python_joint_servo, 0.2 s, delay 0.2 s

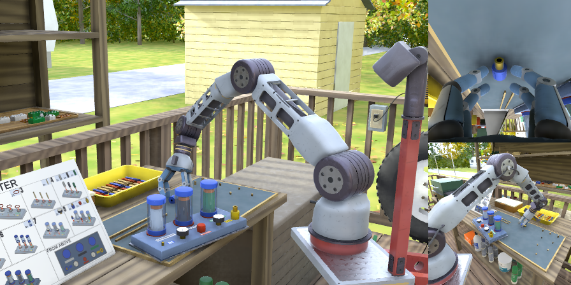R joints 58 50 81 29 62 143, 731 -471 42, 28 35 -89, -79 61 0, 38, tips 19 -27 147, 18 27 147, -18 27 147, -18 -27 147. Torso joints 319. Base. Camera 914 1265 670, -18 -95 -24, -98 18 1
arm.servo_j([1.010, 0.879, 1.412, 0.504, 1.077, 2.498])
arm.gripper.move(0.038)
arm.move_thumb(0.019, -0.027, 0.147)
arm.move_index(0.018, 0.027, 0.147)
arm.move_middle(-0.018, 0.027, 0.147)
arm.move_ring(-0.018, -0.027, 0.147)
torso.move(0.319)
base.move(0.000, 0.000, 0.000)

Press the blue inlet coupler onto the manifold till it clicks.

arm.servo_j([1.117, 0.998, 1.273, 0.705, 1.344, 2.350])
